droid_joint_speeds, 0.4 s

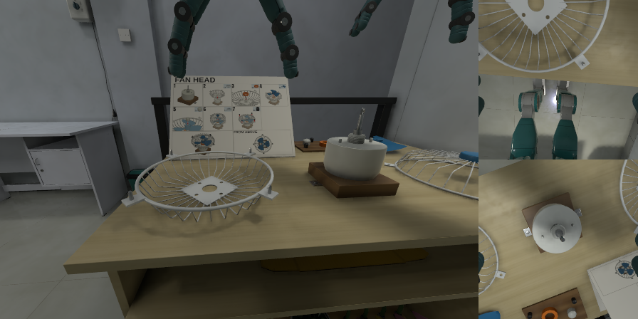R joints 114 88 -59 91 -66 107 146, 492 -328 302, -3 16 -99, 32 94 14, 126, tips 0 -75 146, 12 74 147, -12 74 147. L joints 132 38 -75 95 -71 93 -4, 438 -37 233, 0 0 -100, 0 -100 0, 126, tips 0 75 145, 12 -74 147, -12 -74 147. Torso joints 386. Base. Camera 188 -11 194, 93 -11 -34, -12 -99 0

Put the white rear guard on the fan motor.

[0.41, -0.29, -0.50, -0.07, -0.18, -0.04, 0.10, 0.00, 0.000, 0.000, 0.000, 0.000, 0.000, 0.000, 0.000, 0.000, 0.000, 0.00, 0.00, 0.00, 0.00, 0.00, 0.00, 0.00, 0.00, 0.000, 0.000, 0.000, 0.000, 0.000, 0.000, 0.000, 0.000, 0.000, 0.001, 0.000, 0.000, 0.000]
